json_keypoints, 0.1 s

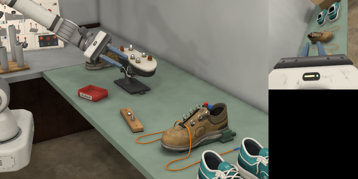R 518 -73 272, 80 -45 -39, -60 -55 -59, 28. Camera 371 -1527 777, 12 91 -39, 99 -14 -1
{"arm": {"points": [421.8, -18.8, 318.9, 532.3, -60.1, 286.2, 503.7, -86.4, 257.9]}}

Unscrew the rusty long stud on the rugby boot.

{"arm": {"points": [426.7, 9.6, 327.4, 538.0, -22.2, 287.7, 509.8, -44.8, 255.9]}}
